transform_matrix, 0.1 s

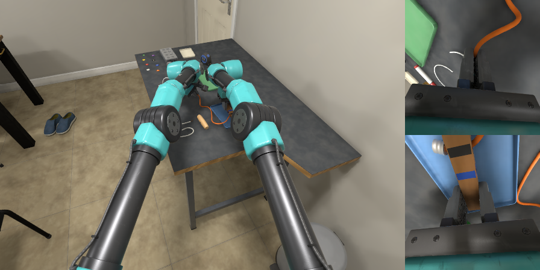R 852 -97 839, 0 0 -100, -34 94 0, 21. L 930 68 853, 39 -33 -86, -66 55 -51, 3. Camera 49 2 1500, 67 2 -74, 3 -100 0
right matrix: -0.942 -0.335 0.001 0.852 -0.335 0.942 0.002 -0.097 -0.002 0.002 -1.000 0.839; gripper: 0.021
left matrix: -0.642 -0.662 0.386 0.930 -0.766 0.551 -0.330 0.068 0.005 -0.508 -0.862 0.853; gripper: 0.003

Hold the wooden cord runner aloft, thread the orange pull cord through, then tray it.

right matrix: -0.942 -0.335 0.003 0.852 -0.335 0.942 0.003 -0.096 -0.004 0.002 -1.000 0.827; gripper: 0.001
left matrix: -0.642 -0.662 0.386 0.930 -0.766 0.551 -0.330 0.067 0.005 -0.508 -0.862 0.841; gripper: 0.001
